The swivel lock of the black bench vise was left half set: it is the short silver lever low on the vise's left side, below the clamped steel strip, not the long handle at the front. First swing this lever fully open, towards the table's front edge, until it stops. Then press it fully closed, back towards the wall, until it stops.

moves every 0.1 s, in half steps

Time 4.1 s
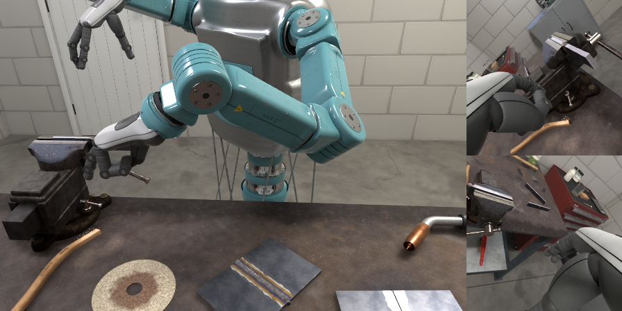C528 R424544453500600500424500436096t515488623i521606624m504606625e401508528 L454573365483599501598517492000t532422595i529390621m506460564e539563392

L485558506
L486562504
L489556503
L493546502
L497534501
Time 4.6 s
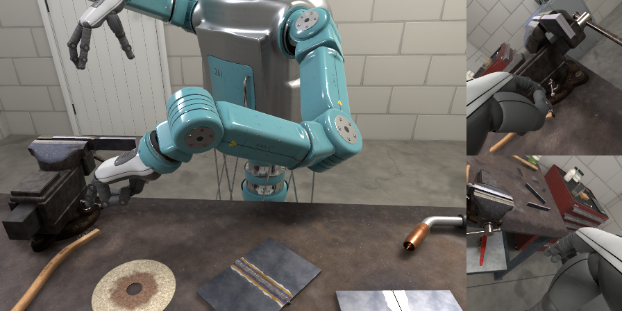C528 R424544453500600500424500436096t515488623i521606624m504606625e401508528 L451587366483599502598517492000t532422595i529390621m506460564e539570395

L501522503
L505510510
L508502515
L509500518
L506500519i501500500
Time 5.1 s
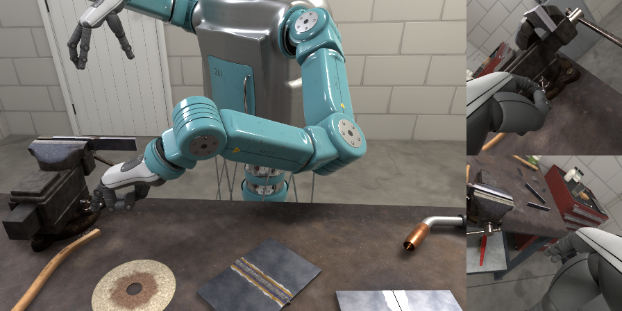C528 R424544453500600500424500436096t515488623i521606624m504606625e401508528 L452590369483599501598517492000t532422595i527389621m506460564e542572395

L505500525
L502500526
L499500523i503501500
L496500518
Li504501500
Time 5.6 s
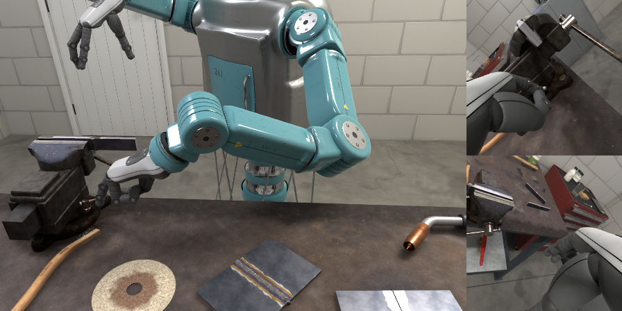C528 R424544453500600500424500436096t515488623i521606624m504606625e401508528 L452590373483599501598517493000t532422595i526391622m506460564e544573396

Li505499500
Li505499500
Li505497499
hold
L500496500
L504494493i504496498
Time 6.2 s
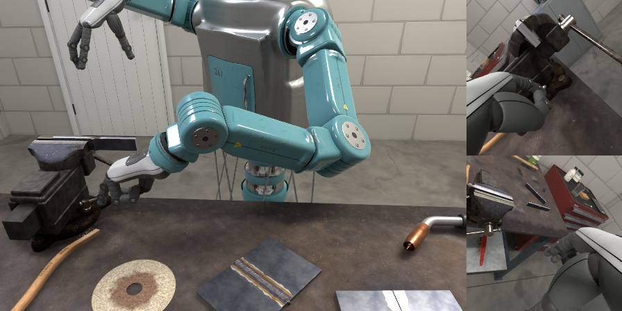C528 R424544453500600500424500436096t515488623i521606624m504606625e401508528 L452590373483599501598517493000t532422595i529392622m506460564e544573396

L508488490
L506476494i502496498
L499476502
L492478510i498500500
L489484520i497502501
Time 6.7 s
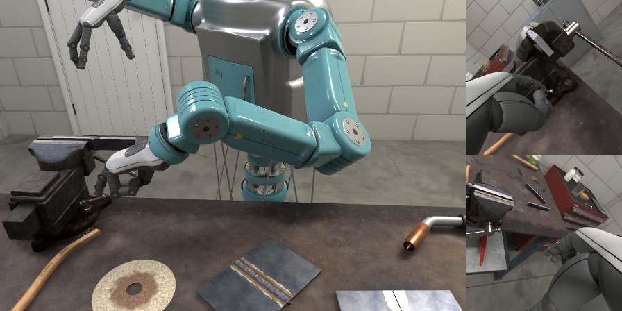C528 R424544453500600500424500436096t515488623i521606624m504606625e401508528 L453586372483599501598517492000t532422595i532388620m506460564e543571395

L488492525i497502501
L486504525
L487514521
L493524515
L498528506
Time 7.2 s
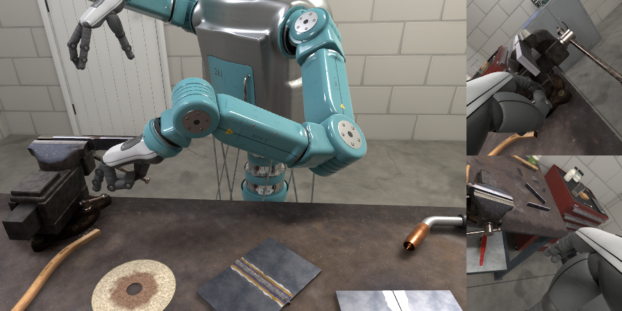C528 R424544453500600500424500436096t515488623i521606624m504606625e401508528 L450587378483599501598517492000t532422595i529390621m506460564e542573396

L506522496
L513512487
L516506482
L517504480
L514504475500500500500
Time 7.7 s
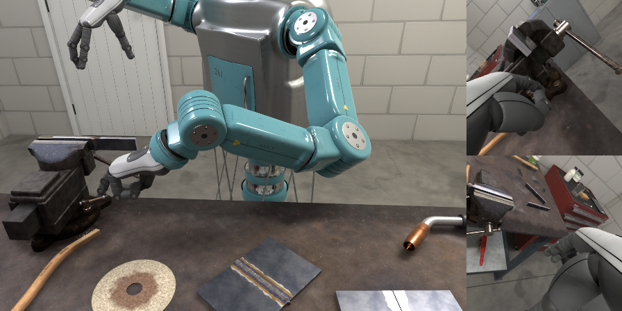C528 R424544453500600500424500436096t515488623i521606624m504606625e401508528 L452590376483599502598517492000t532422595i530388620m506460564e545574396

L512504470
L506504468i497504502
L500504468i497505502
L493502470i496505502
L488502473
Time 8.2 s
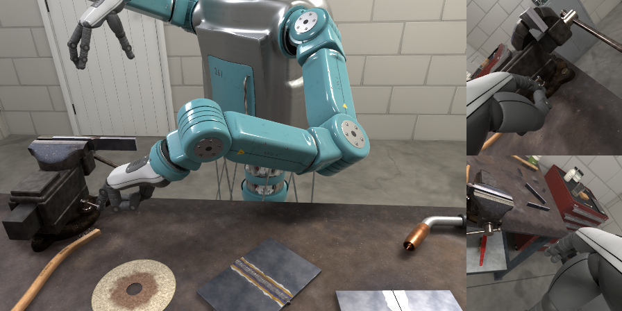C528 R424544453500600500424500436096t515488623i521606624m504606625e401508528 L453591369483598502598517491000t532422595i530390621m506460564e543572396

L482500477
L482500479i496501501
L480500479
L477502480i493496499
L476502482i492496499
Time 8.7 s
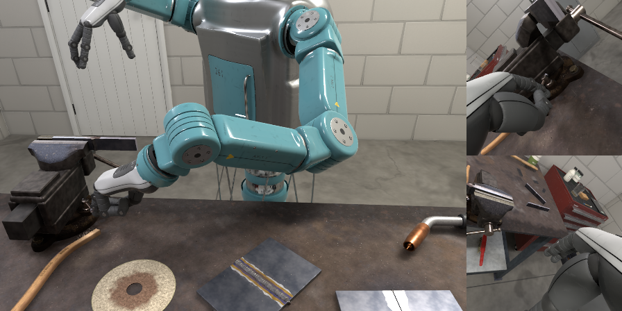C528 R425543454500600500424500436096t515488623i521606624m504606625e401508528 L450591366483598502598517489000t532422595i533399624m506460564e537571395

L476502482i491489497
L476502482i490487496
L476504482i489484495
L476504484i488482494
L478504484i488480493
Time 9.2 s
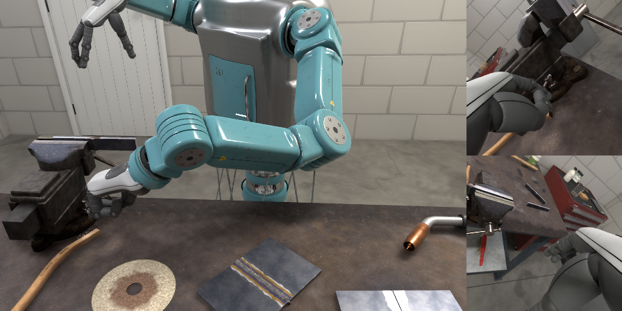C528 R425543454500600500424500436096t515488623i521606624m504606625e401508528 L447591365482598502597518487000t532422595i533405625m506460564e534570395

L478504484i487478492
Li486477492
Li485473490
Li484472489
Li484470488
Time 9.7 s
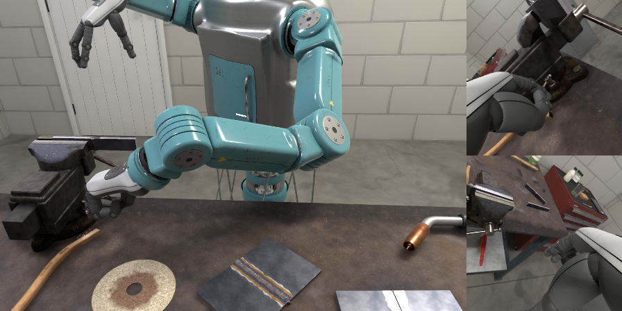C528 R425543454500600500424500436096t515488623i521606624m504606625e401508528 L447591365482598502597518486000t532422595i532404625m506460564e534570395

Li483470487
Li483470487
Li484469486
Li484468485
Li483469484
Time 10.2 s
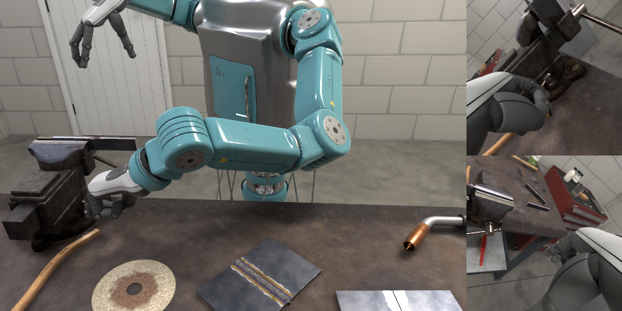C528 R425543454500600500424500436096t515488623i521606624m504606625e401508528 L447591365482598502597518486000t532422595i531398625m506460564e534570395

Li482470483
Li481471482
Li480472482
Li479473481
Li479473481
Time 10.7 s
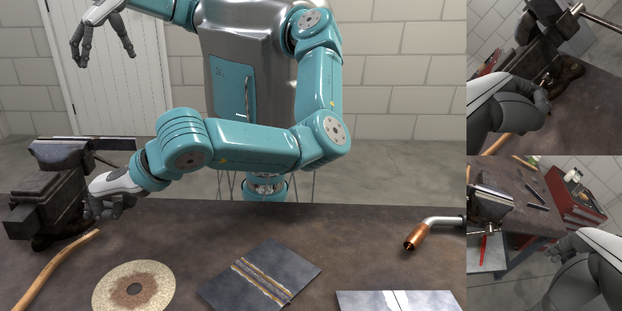C528 R425543454500600500424500436096t515488623i521606624m504606625e401508528 L448592365483598502597517485000t532422595i530393624m506460564e534570395

Li479473481
Li479475482
Li479477483
Li478478483
Li478479484
Li478480484
L480496485i478481485
L487496487i479480484
L495494490
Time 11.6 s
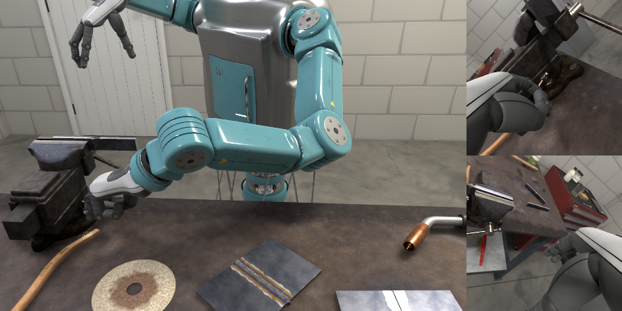C528 R425543454500600500424500436096t515488623i521606624m504606625e401508528 L448592365483599502597517485000t532422595i526399622m506460564e535570395

L501494492i482476487
L504492493i482475486
L510492495i486479489
L516490495i487484490
L520488496i490487491
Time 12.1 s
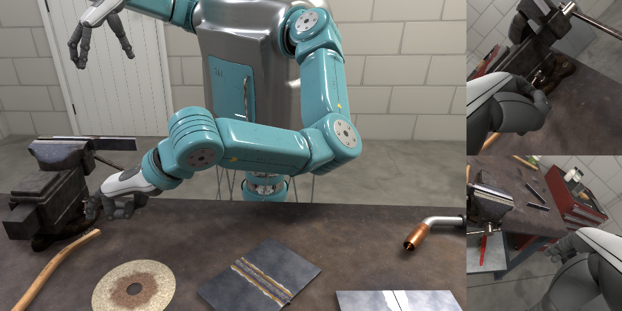C528 R424543453500600500424500436096t515488623i521606624m504606625e401508528 L452593367484599501598516488000t532422595i517385616m506460564e540572396

L526490504i493489493
L536492514i508500503
L544482512i513508508
L550468508i514511509
L551448506
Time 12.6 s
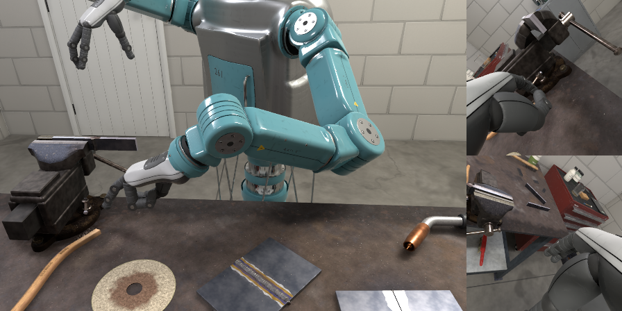C528 R424544453500600500424500436096t515488623i521606624m504606625e401508528 L462588369483598501598517492000t532422595i522381617m506460564e551571396

L547428505i506507504
L546414502i504506503
L544408500
L537416497
L526434498
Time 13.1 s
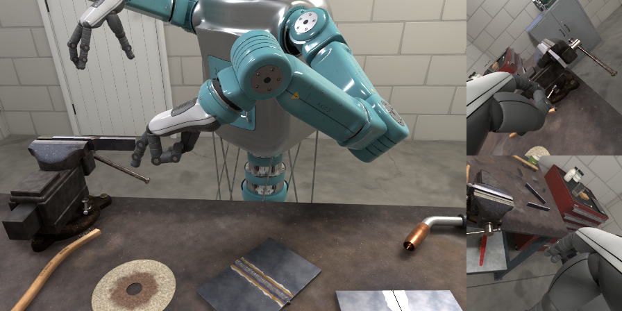C528 R424544453500600500424500436096t515488623i521606624m504606625e401508528 L474567369483598501598517492000t532422595i528390621m506460564e558562392

L515460499
hold
hold
hold
hold
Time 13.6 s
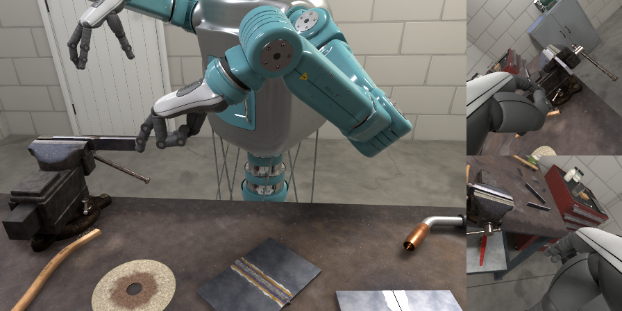C528 R424544453500600500424500436096t515488623i521606624m504606625e401508528 L476562369483599502598517492000t532422595i528390621m506460564e558560391

hold
hold
hold
hold
hold
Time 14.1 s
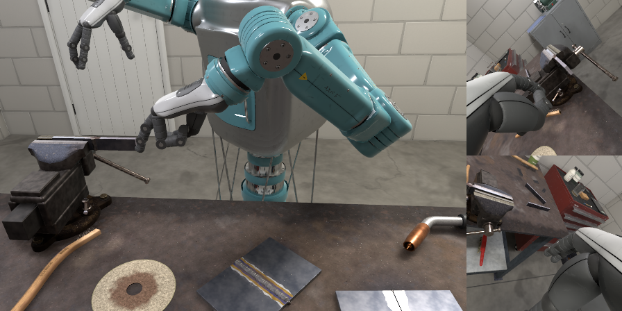C528 R424544453500600500424500436096t515488623i521606624m504606625e401508528 L476562369483599502598517492000t532422595i528390621m506460564e558560391

hold
hold
hold
hold
hold
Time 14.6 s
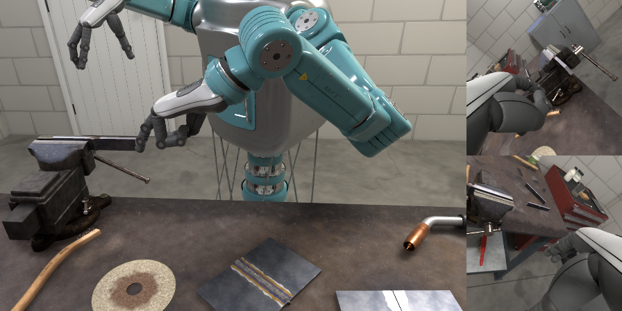C528 R424544453500600500424500436096t515488623i521606624m504606625e401508528 L476562369483599502598517492000t532422595i528390621m506460564e558560391

hold
hold
hold
hold
hold
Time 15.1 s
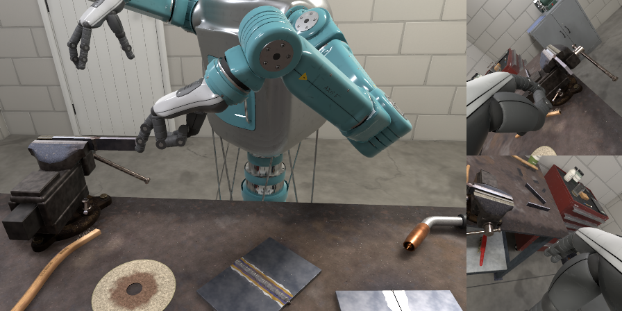C528 R424544453500600500424500436096t515488623i521606624m504606625e401508528 L476562369483599502598517492000t532422595i528390621m506460564e558560391

done
